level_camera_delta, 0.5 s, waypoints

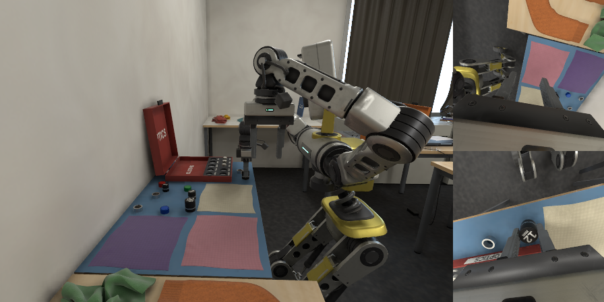R 89 421 1081, 0 100 0, -4 0 -100, 34. L 97 175 581, 0 100 0, -100 0 4, 50. Base. Camera 466, 0 28 96, 100 0 0

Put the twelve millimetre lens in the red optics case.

R484441512500500500494 L500500500 B500500500
